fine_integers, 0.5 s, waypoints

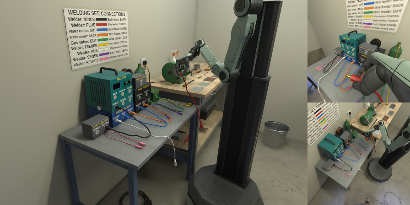R 126 -390 1120, 47 29 -83, 47 -88 -4, 6, tips 21 38 148, 21 73 150, 8 54 76, -13 52 67. Base. Camera 1358 482 1480, -68 -63 -37, -68 73 0
12631,-38987,111995,-27673,-6728,-8194,597,2109,3818,14827,2112,7268,14972,829,5384,7567,-1345,5228,6734,0,0,0

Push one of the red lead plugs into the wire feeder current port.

16916,-42230,127746,-26388,-1453,-13944,0,2566,7795,12934,2902,3496,12987,822,5314,7613,-1343,5165,6735,-32,0,-1
